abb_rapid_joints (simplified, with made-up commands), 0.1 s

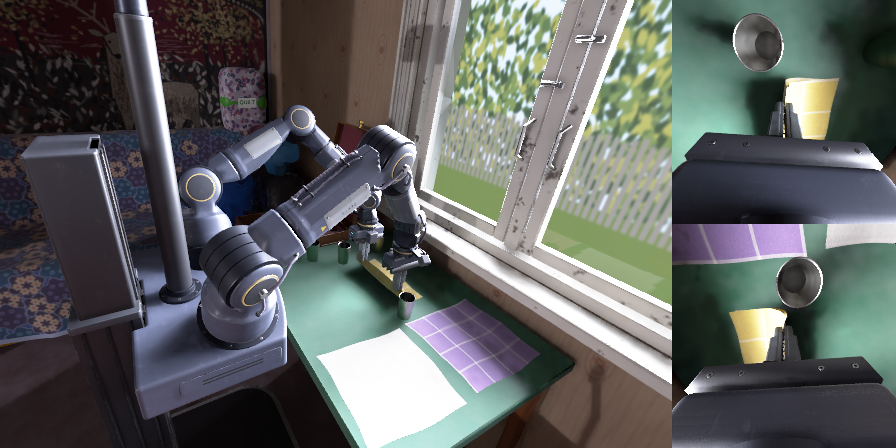R joints -14 64 -5 78 -22 45 -63, 553 -86 57, 0 0 -100, -100 0 0, 2. L joints -1 64 14 79 -44 50 -50, 551 98 57, 0 0 -100, 100 0 0, 2. Torso joints 548. Base. Camera -57 -687 669, 47 76 -45, 86 -50 6
T_ROB_R: MoveAbsJ [-13.7,63.8,-5.5,77.6,-21.5,44.6,-63.0], v10, fine, tool0;
T_ROB_R: g_MoveTo 1.8;
T_ROB_L: MoveAbsJ [-0.6,63.7,13.8,78.8,-44.1,50.2,-50.2], v10, fine, tool0;
T_ROB_L: g_MoveTo 1.9;
Set_torso [548.1];
Set_base [0.0,0.0,0.0];

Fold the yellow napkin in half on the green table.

T_ROB_R: MoveAbsJ [-14.0,63.9,-6.1,80.6,-21.9,41.8,-61.9], v150, fine, tool0;
T_ROB_R: g_MoveTo 0.0;
T_ROB_L: MoveAbsJ [-0.7,63.7,12.8,81.6,-45.0,47.6,-48.4], v150, fine, tool0;
T_ROB_L: g_MoveTo 0.0;
Set_base [0.0,-0.1,0.0];
